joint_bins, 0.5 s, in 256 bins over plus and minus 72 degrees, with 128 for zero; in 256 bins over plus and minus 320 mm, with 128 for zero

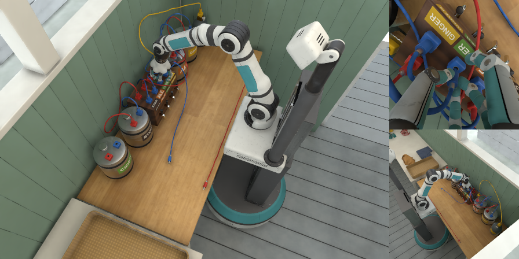R joints 8 26 99 0 44 -90, 644 -83 227, 18 -2 -98, 15 99 1, 10, tips 0 -13 148, 41 -13 151, 7 10 147, -6 13 147, -66 -22 155. Torso joints 667. Base. Camera 66 807 1395, 20 -48 -86, -93 -38 0

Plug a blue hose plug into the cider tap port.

128 129 128 128 127 128 49 128 128 128 128 128 128 128 128 128 128 128 128 128 128 128 128 128 128 128
